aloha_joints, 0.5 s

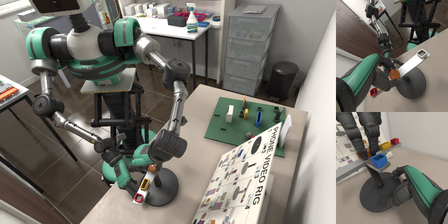R joints 61 -6 -86 58 16 -25 103, 527 278 30, -1 72 -69, 99 10 9, 72, tips 16 3 124, 24 90 126, 6 91 125, -10 40 66, -21 39 60. L joints 77 46 -61 54 107 -105 -102, 525 324 154, -1 0 -100, 40 92 0, 27, tips 14 -25 124, 25 -67 126, 5 -66 126, -10 -43 56, -22 -42 50. Torso joints 269. Base. Camera 869 474 721, -73 -14 -68, -7 99 -12
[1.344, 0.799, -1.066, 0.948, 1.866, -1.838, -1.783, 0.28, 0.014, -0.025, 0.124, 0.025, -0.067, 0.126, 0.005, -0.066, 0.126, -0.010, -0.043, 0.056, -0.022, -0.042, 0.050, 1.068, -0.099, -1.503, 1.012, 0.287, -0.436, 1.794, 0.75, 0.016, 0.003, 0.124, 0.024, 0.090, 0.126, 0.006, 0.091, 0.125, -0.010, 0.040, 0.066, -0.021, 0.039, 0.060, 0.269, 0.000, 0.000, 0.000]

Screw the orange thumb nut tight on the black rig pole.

[1.349, 0.800, -1.064, 0.946, 1.865, -1.845, -1.784, 0.43, 0.015, -0.017, 0.124, 0.023, -0.077, 0.125, 0.005, -0.076, 0.125, -0.010, -0.043, 0.058, -0.022, -0.040, 0.052, 1.059, -0.101, -1.504, 0.999, 0.262, -0.429, 1.795, 0.76, 0.003, 0.002, 0.123, 0.024, 0.090, 0.126, 0.006, 0.091, 0.125, -0.009, 0.040, 0.066, -0.021, 0.039, 0.059, 0.269, 0.000, 0.000, 0.000]
